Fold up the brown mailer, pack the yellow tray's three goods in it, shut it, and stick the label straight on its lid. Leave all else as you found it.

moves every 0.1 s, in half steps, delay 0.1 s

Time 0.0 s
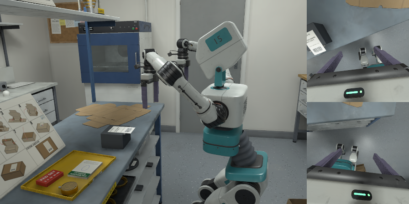C516 R545587647500600500543500590128e609538682 L494597577500600500543500590128e516544506

hold
R500496500 L500496500
R500488500e500488500 L500488500e500488500
R500478500e500476500 L500478500e500476500
R500468500e500466500 L500468500e500466500
R500460500e500462500 L500460500e500462500
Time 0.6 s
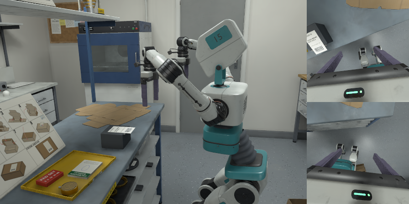C516 R545583647500600500543500590128e609536682 L494593577500600500543500590128e516541506

R500450500e498458498 L500450500e502458502
R500450500e498458498 L500450500e502458502
R500458500e500460500 L500456500e500460500
R500462500e500460500 L500462500e500460500
R500460500e500460500 L500462500e500460500
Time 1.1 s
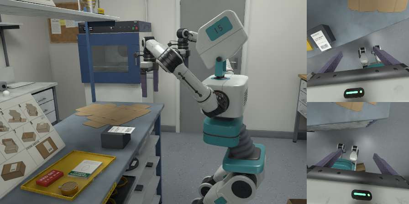C516 R545572647500600500543500590128e609525682 L494582577500600500543500590128e516530507

R500460500e500460500 L500462500e500460500
R500460500e500460500 L500460500e500460500
R500462500e500460500 L500462500e500460500
R500460500e500460500 L500460500e500460500
R500462500e500460502 L500462500e498460500
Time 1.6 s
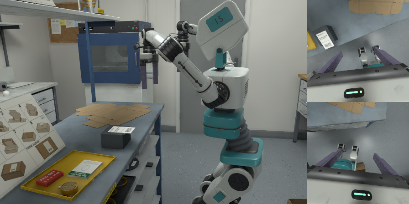C516 R545560647500600500543500590128e609514682 L494570577500600500543500590128e516519507

R500458500e500458500 L500458500e500458500
R500458500e500458500 L500458500e500458500
R500460500e500458500 L500458500e500458500
R500460500e500458500 L500460500e500458500
R500458500e500458500 L500458500e500458500
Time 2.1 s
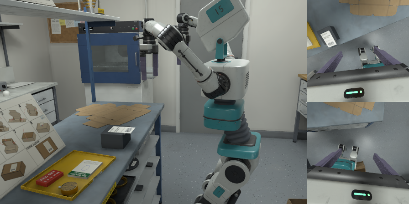C516 R545549647500600500543500590128e609502682 L494559577500600500543500590128e516508507

R500460500e500458500 L500458500e500460500
R500460500e500460500 L500460500e500460500
R500464500e502462502 L500466500e498462498
R500474500e501462504 L500474500e499464496
R500486500e501476504 L500484500e498476498
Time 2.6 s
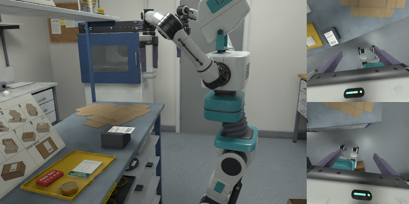C516 R545538647500600500543500591128e609491682 L494548577500600500543500590128e516497507

hold
hold
hold
hold
R493494481487504504462 L511494518511496494460
R485486455472508508500 L521488542523492486460
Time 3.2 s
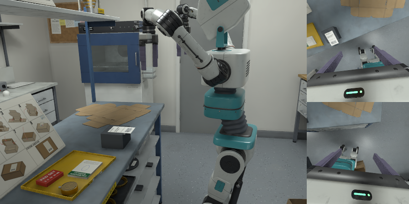C516 R545537647500600500543500590128e609488683 L494547577500600500543500591128e516494506

R474476423452514510500e503516519 L537476573541484474460
R462460396435518515500e508524528 L550460600557476463460e486526473
R458438390422524515500e510532536 L553436608564472456460e486530465
R459416394417528513500e512536538 L547416605565468450468e486536463
R458394412414530506500e512538538 L535396593564466446500e486538463
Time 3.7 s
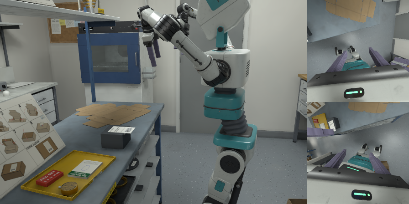C516 R538528625486588455552545572090e610493688 L505538597522589541521455587085e513499501

R457378432415532502500e512538536 L521380579560464441500e488538464
R456366458415534498500e515538533 L502368563557464438500e489536466
R459360481416532494500e515538529 L486362546553464436500e493534468
R456360507415532490500e514536527 L471360530552466434500e495534469
R453362529415532486500e514534525 L453364516548466431500e495532471
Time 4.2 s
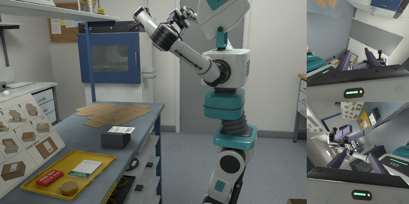C516 R527499610466540415564576511090e613503697 L509510616535542584468422553056e510508493

R453372553416530480500e513532522 L435372501544466428500e496530475
R451384573416528478500 L423382487543468426500e498528475
R448400591417528474500 L411398475539470423500e500526478
R448418605420528470500 L400416467537472423500e499524482
R446440615420526468500 L393436460535474423500
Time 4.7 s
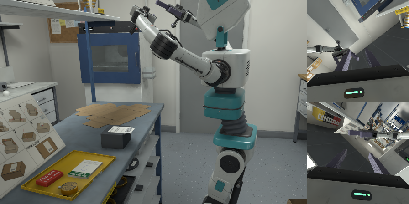C516 R513463625440477423567538436090e616511702 L491473616510482598409458502056e510515486

R447462621420524467500 L388458455532474420500
R445490625423522465500 L388482453528476419500
R449510623423522461500 L392502452526478419500
R452538618424522457500 L398528455524478417500
R458560609426522455500 L406550456522478416500
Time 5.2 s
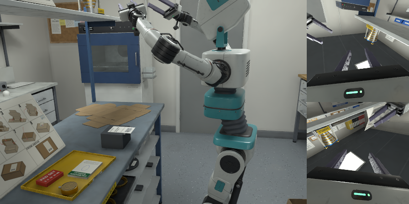C516 R498455658415459465550461423090e619516705 L461464605466464587409534478056e511517482

R462586597429520454500 L417574460518480416500
R468606584431520452500 L431594464514480415500
R479626565432520446500 L454612470508480414500
R492640549435520442500 L474626475504482414500
R508650528439518441500 L498638477500482415500
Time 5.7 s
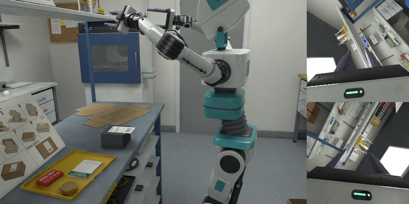C516 R490477681401486499513410458090e621515705 L442483595433489574459588475056e515514480

R521658510441518440500 L520648477496482414500
R537658494446518436500e495492495 L547648475492484416500e503490505
R556654479450516433500e495488495 L569646473485484416500e503486507
R577642466457514432500e493488495 L590634468479486421500e501486508
R592632459463512431500e491490494 L604624462474488425500e500488510
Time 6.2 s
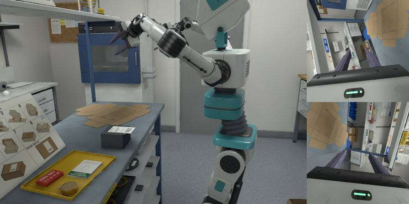C516 R497522684414550507451415519090e621515704 L449525587439552560545585472056e516512480

R603616454469510432500e491490494 L613606454471490430500e500490510
R605598455474508435500e488492496 L611588452470492438500e498490510
R583568465482506450500e488494496 L587560462475496455500e496492510
R554542479489504468500 L557536473483498471500e497496508
R528520490495500483500 L527518486e499498504
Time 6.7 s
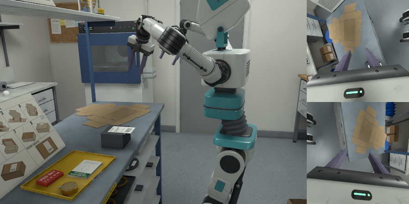C516 R521549673452588494419459542090e619513704 L475550577474588540584541464056e516510482

L507506495497500495500
L500500500
hold
hold
hold
